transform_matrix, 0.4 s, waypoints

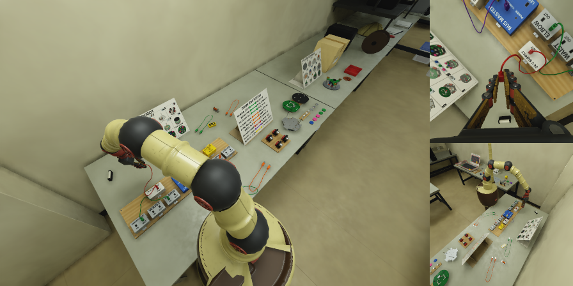R 693 109 214, 6 -21 -98, -73 65 -19, 12. Base. Camera 35 143 1083, 44 -42 -80, -69 -72 1
matrix: -0.676 -0.734 0.060 0.693 -0.727 0.652 -0.213 0.109 0.117 -0.188 -0.975 0.214; gripper: 0.012
base: 0.000 0.000 0.000

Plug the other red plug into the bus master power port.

matrix: -0.429 -0.902 -0.052 0.626 -0.773 0.397 -0.496 0.061 0.468 -0.173 -0.867 0.212; gripper: 0.000
